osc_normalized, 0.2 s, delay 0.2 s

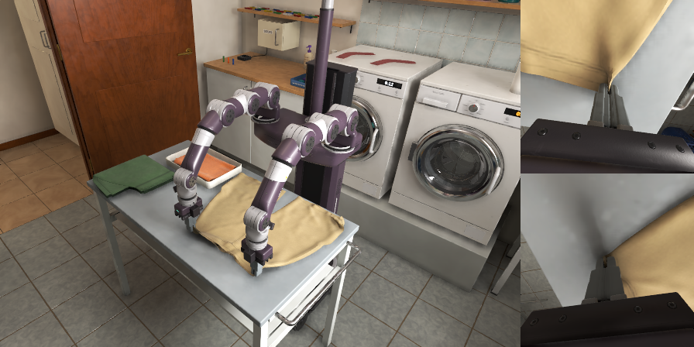R 590 -103 827, 0 0 -100, -100 0 0, 3. L 584 230 830, -1 0 -100, 0 100 0, 3. Base. Camera 1198 764 1727, -64 -55 -54, -66 75 2

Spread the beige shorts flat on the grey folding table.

[0.000, 0.000, 0.000, 0.000, 0.000, 0.000, 1.00, 0.000, 0.000, 0.000, 0.000, 0.000, 0.000, 0.89, 0.000, 0.000, 0.000]
